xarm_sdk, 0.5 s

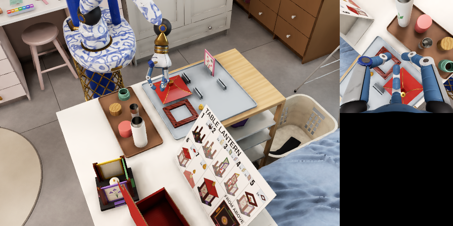R 532 140 183, 40 -30 -86, -91 -23 -34, 27, tips 0 -21 147, 18 11 146, -19 11 146. Base. Camera 1499 -226 1195, -60 25 -75, 43 90 -4
arm.set_servo_cartesian([532.0, 140.3, 183.4, -158.4, -21.6, -84.3])
arm.set_gripper_position(161)
arm.move_thumb(0.0, -21.2, 146.5)
arm.move_index(18.2, 11.0, 146.1)
arm.move_middle(-18.9, 11.1, 146.4)
base.move(0.0, 0.0, 0.0)

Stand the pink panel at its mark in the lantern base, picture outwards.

arm.set_servo_cartesian([513.1, 185.2, 180.6, -160.6, -25.1, -72.6])
arm.set_gripper_position(159)
arm.move_thumb(0.0, -21.3, 146.5)
arm.move_index(18.3, 11.0, 146.1)
arm.move_middle(-18.9, 11.2, 146.4)
base.move(0.0, 0.1, 0.0)
